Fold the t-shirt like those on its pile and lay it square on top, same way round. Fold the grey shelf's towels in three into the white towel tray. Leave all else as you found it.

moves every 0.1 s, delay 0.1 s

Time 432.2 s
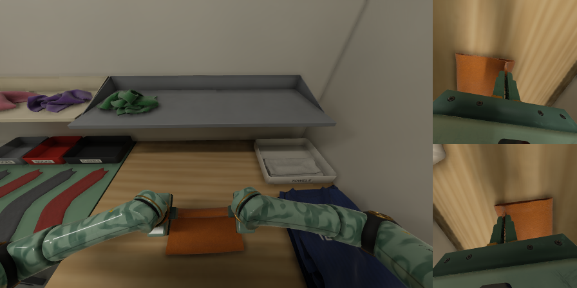C540 R522634310498593537504537407004e593592282 L461634307499593537496463593004e394593265 E500540

R501517477507500500500 L501517477507500501500
R501519478507500500500 L501519479507500501500
R501519479506500500500 L501519480506500500500
R500515484505499501500 L500515485505500500500
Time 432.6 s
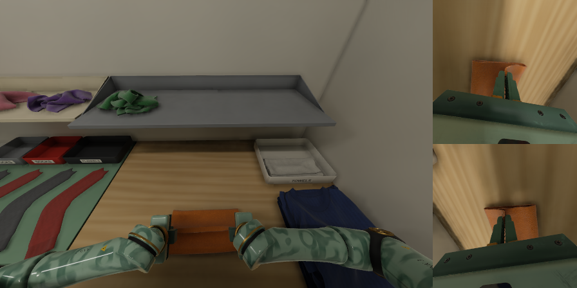C540 R522641300498589546504546411004e595598274 L461642298498589546496454588004e393597256 E500540

R500511490503499500500 L500511490
R500506495502500500500 L500506495502500500500
R500502498
hold
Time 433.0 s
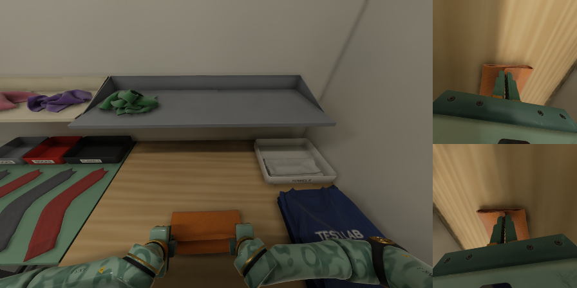C540 R522646297498587550504550414004e596601270 L461646294498587550496450586004e392598251 E500540

hold
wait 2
R501500501 L500500501
hold
hold
